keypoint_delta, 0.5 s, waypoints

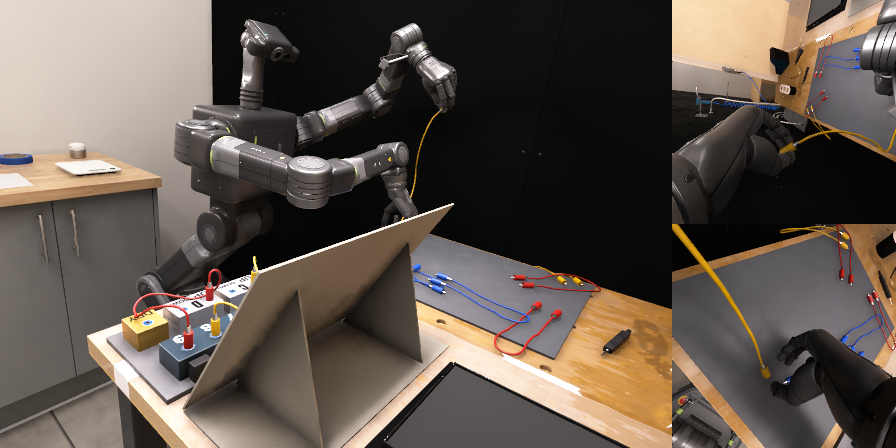R 193 377 1099, -35 93 12, 88 37 -31, 34, tips 15 23 124, 23 71 125, 6 72 125, -10 40 66, -22 39 59. L 312 21 1208, 50 85 18, -34 0 94, 9, tips 15 -33 125, 23 -57 125, 6 -57 125, -10 -43 56, -22 -42 51. Base. Camera 1292, 3 32 95, 100 -8 0

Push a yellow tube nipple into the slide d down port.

R494503521517512481506499469t500503500i500498500m500499500r500500499l500500500 L500500500503500491497500508t502487496i499507497m500506497r500501500l500500500 B500500500
